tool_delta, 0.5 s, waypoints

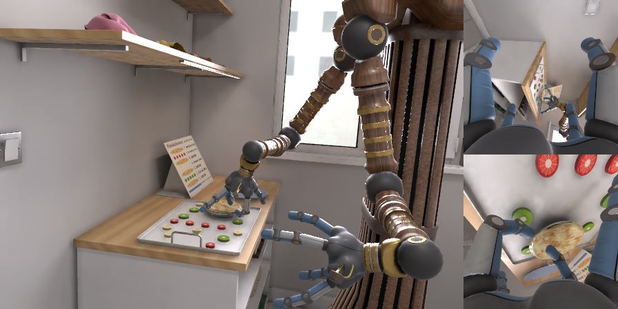R 30 460 1496, -22 91 35, -48 -41 78, 40, tips 0 -30 163, 146 0 158, 0 29 163, -146 0 157. L 152 369 842, -83 25 49, -51 -67 -53, 195, tips 0 110 179, 110 0 179, 0 -110 179, -110 0 179. Base. Camera 512, 1 16 99, 100 -5 0

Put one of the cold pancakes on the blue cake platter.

R500505500500500500519t500491508i499500501m500511508r500500500 L500500500500501500500m500500500 B500500500
